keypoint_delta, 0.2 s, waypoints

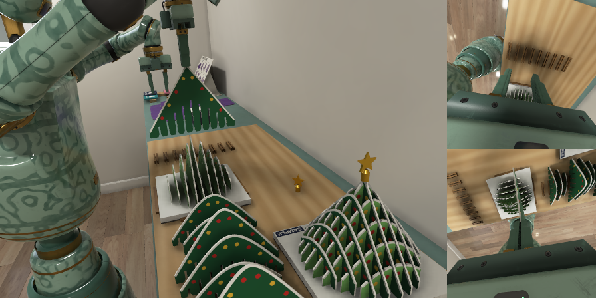R -99 70 753, 0 100 0, 25 0 -97, 2. L -252 195 1105, 0 100 0, 97 0 25, 40. Base. Camera 472, -3 38 93, 100 8 0

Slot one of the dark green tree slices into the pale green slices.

R492493528502500497500500506 L499500501502500497502500498 B500500500
